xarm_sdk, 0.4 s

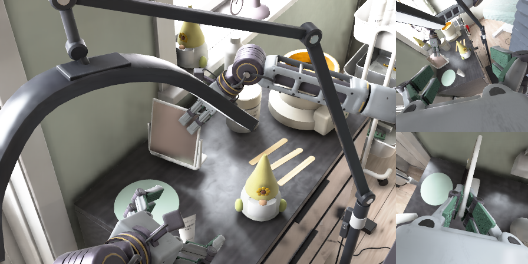R 778 -222 173, 51 32 -80, 14 -95 -29, 8. L 486 174 402, 8 -85 -51, -98 4 -22, 112. Camera 161 559 1064, 44 -58 -68, -80 -59 -2
right.set_servo_cartesian([778.2, -221.7, 173.1, -160.2, -32.0, -2.3])
right.set_gripper_position(58)
left.set_servo_cartesian([486.0, 174.2, 401.8, -157.0, -56.1, -111.9])
left.set_gripper_position(850)

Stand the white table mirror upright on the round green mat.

right.set_servo_cartesian([778.1, -204.0, 186.8, -159.8, -32.9, 3.3])
right.set_gripper_position(1)
left.set_servo_cartesian([507.0, 155.4, 379.3, -160.6, -55.8, -104.0])
left.set_gripper_position(552)
